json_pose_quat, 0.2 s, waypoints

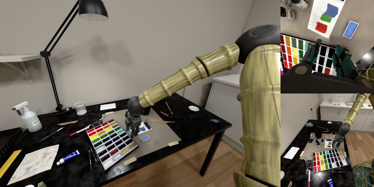R 613 -134 76, 24 7 -97, -94 -26 -24, 44. Base. Camera 137 -30 561, 86 -29 -42, -32 -95 0
{"arm": {"position": [0.613, -0.134, 0.076], "rotation": [0.099, -0.789, 0.602, -0.074], "gripper": 0.044}, "base": [0.000, 0.000, 0.000]}

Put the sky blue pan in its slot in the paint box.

{"arm": {"position": [0.596, -0.208, 0.075], "rotation": [0.014, -0.783, 0.622, -0.014]}, "base": [0.000, 0.000, -0.001]}
